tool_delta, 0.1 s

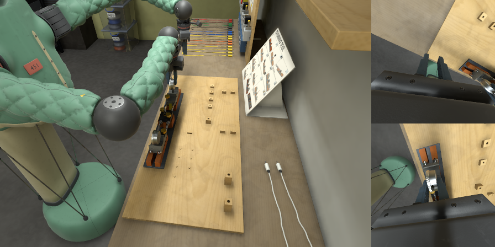R -79 582 941, 0 100 0, 99 0 -14, 20. L -20 555 1206, 0 100 0, 12 0 -99, 23. Base. Camera 720, -2 67 74, 100 3 0

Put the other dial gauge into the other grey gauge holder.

R500500506500500500489 L500500500 B500500500
